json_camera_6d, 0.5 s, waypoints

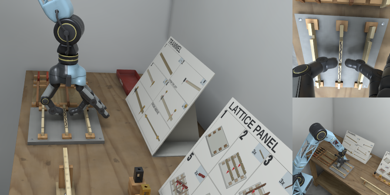R -260 53 1240, -11 92 37, 97 2 26, 16, tips 0 -21 158, 30 123 158, 0 19 161, -30 125 157. Camera 569, 11 -92 -38
{"arm": {"position": [-0.260, 0.053, 1.240], "rotation": [-0.231, -0.390, 0.892, 0.966, 0.015, 0.257], "gripper": 0.016, "thumb": [0.000, -0.021, 0.158], "index": [0.030, 0.123, 0.158], "middle": [0.000, 0.019, 0.161], "ring": [-0.030, 0.125, 0.157]}}

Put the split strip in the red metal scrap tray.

{"arm": {"position": [-0.262, 0.060, 1.242], "rotation": [-0.231, -0.389, 0.892, 0.966, 0.015, 0.257], "gripper": 0.015, "thumb": [0.000, -0.018, 0.158], "index": [0.030, 0.125, 0.157], "middle": [0.000, 0.017, 0.161], "ring": [-0.030, 0.125, 0.157]}}
